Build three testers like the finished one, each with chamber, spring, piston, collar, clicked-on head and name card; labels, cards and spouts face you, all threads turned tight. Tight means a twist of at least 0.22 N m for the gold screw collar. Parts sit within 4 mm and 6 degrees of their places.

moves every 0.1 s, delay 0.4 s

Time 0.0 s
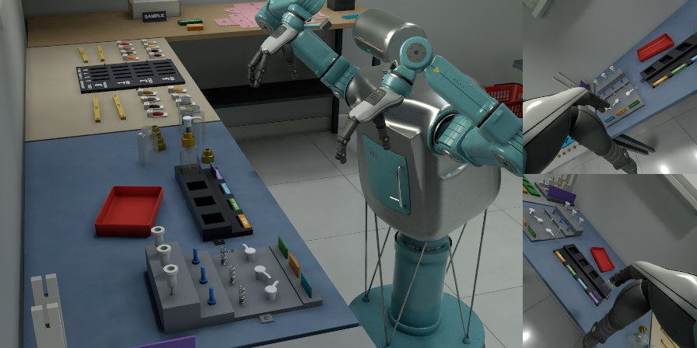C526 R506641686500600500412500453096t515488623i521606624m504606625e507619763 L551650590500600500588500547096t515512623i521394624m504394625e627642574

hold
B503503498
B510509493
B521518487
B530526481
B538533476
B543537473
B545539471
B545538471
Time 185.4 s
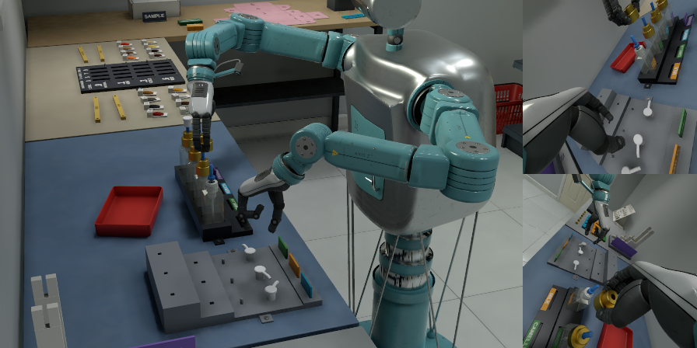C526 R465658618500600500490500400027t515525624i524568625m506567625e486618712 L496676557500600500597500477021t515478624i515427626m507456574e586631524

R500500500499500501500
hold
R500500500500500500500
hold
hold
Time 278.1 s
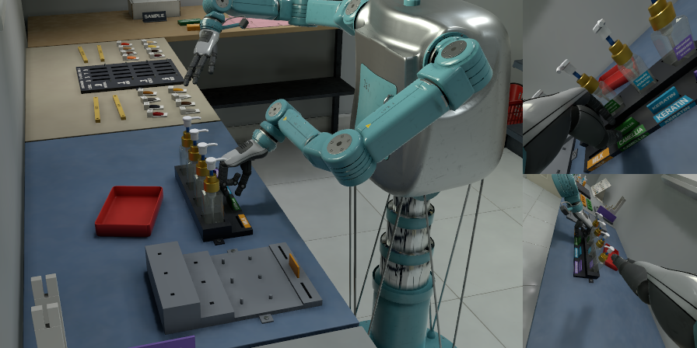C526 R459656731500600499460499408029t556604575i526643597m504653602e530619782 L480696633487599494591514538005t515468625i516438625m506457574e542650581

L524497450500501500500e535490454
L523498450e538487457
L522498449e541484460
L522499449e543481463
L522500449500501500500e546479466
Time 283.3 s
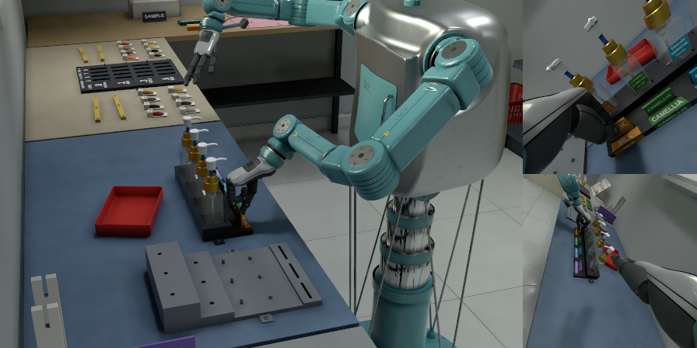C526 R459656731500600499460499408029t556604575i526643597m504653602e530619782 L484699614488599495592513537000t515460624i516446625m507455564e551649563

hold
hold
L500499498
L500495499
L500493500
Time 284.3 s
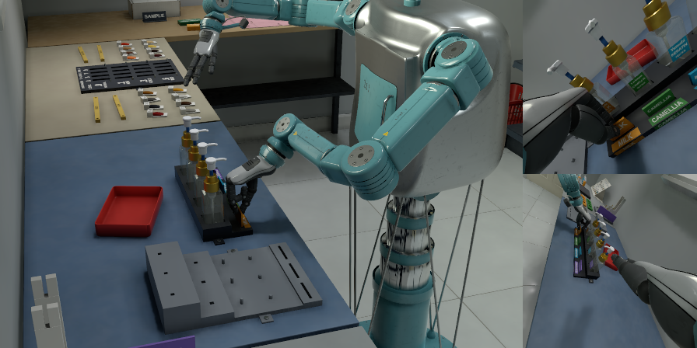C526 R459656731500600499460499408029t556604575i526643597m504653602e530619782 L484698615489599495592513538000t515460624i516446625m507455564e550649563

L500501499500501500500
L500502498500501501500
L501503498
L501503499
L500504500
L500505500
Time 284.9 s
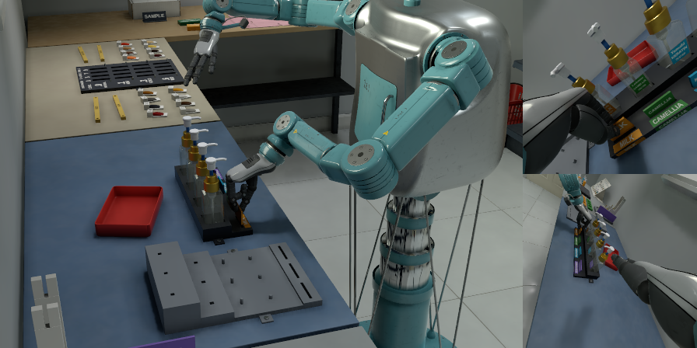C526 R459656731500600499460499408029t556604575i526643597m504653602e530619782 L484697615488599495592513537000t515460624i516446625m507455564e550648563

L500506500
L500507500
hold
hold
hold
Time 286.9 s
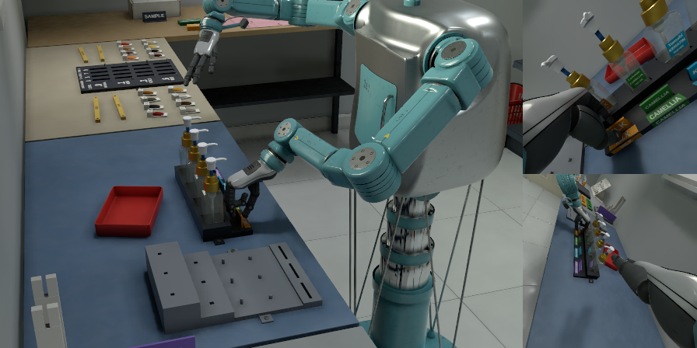C526 R459656731500600499460499408029t556604575i526643597m504653602e530619782 L484701614488599495592513537006t515468624i515438625m507457570e552650563

L500499500m499500502
L500493499m500499502
L501486499e497491495
L507479497500501500500
L514474493
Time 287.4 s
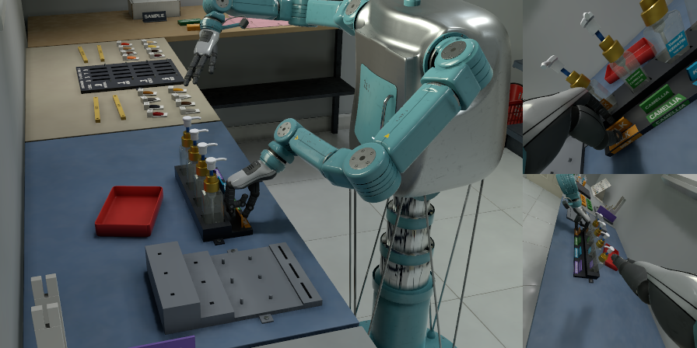C526 R459656731500600499460499408029t556604575i526643597m504653602e530619782 L484701614488599495592513537005t515468624i515438625m506457573e552650563

L518466484500502500500
L518460477500503500500
L517457473500504500500e514475469
L516458471499504500500e517473469
L514459470499503500500e519474472
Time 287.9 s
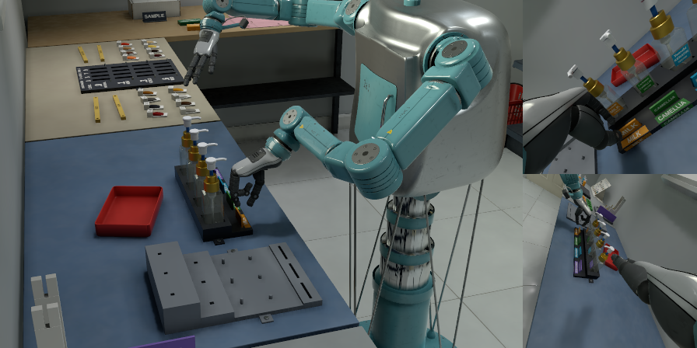C526 R459656731500600499460499408029t556604575i526643597m504653602e530619782 L488690612487599495592513536006t515468624i516438625m507456574e552646559

L513463471500502500500e521476475
L510475477500502500500
L506488484
L503497492
hold
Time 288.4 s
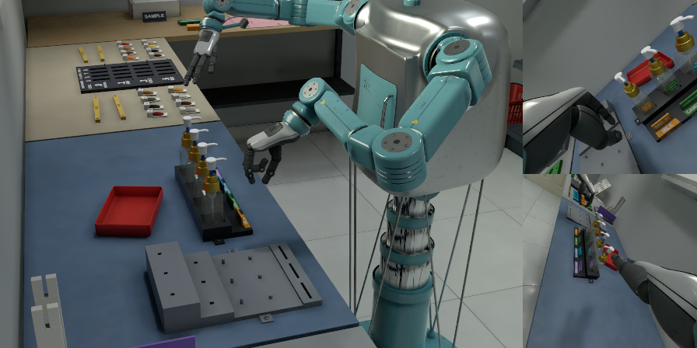C526 R459656731500600499460499408029t556604575i526643597m504653602e530619782 L496668597486599496594515530006t515468624i516438625m507456574e560634544

hold
hold
hold
hold
hold
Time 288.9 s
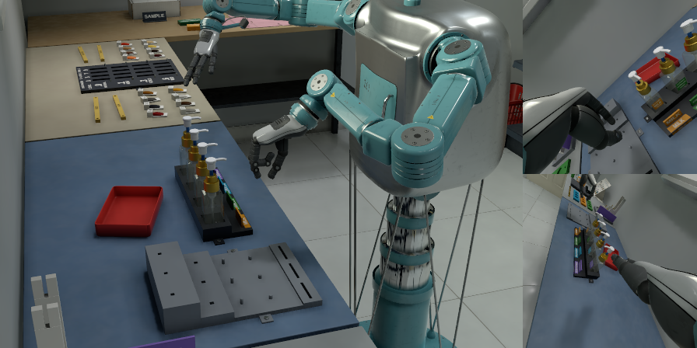C526 R459656731500600499460499408029t556604575i526643597m504653602e530619782 L499663591486599496595515528006t515468624i516438625m507456574e567629538

hold
hold
hold
hold
hold
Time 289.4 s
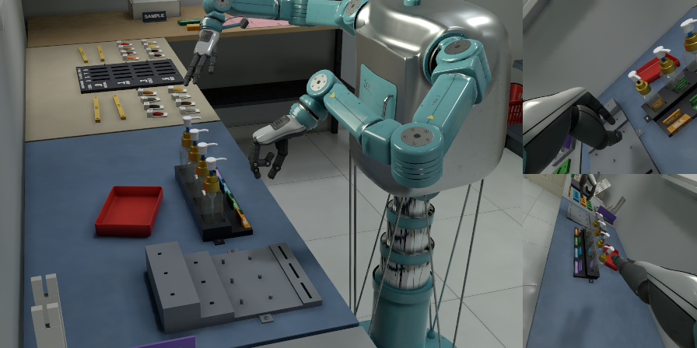C526 R459656731500600499460499408029t556604575i526643597m504653602e530619782 L499664591486599496595515528006t515468624i516438625m507456574e567629538

done
